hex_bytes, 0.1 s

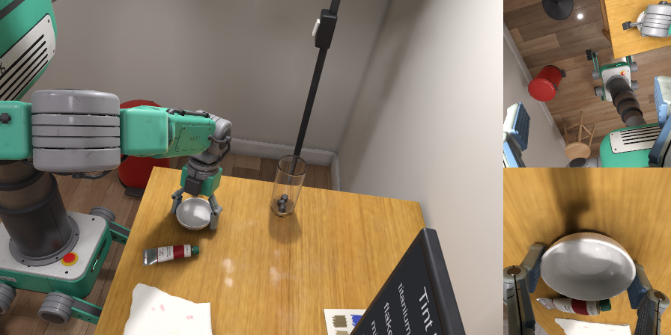R -50 754 571, -10 97 -24, 93 0 -38, 83. L -24 259 828, 0 100 0, -13 0 -99, 116. Base. Camera 769, 8 71 70, 99 -11 0

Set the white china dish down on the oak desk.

7FB800802800800800137800800800800800800000800800800
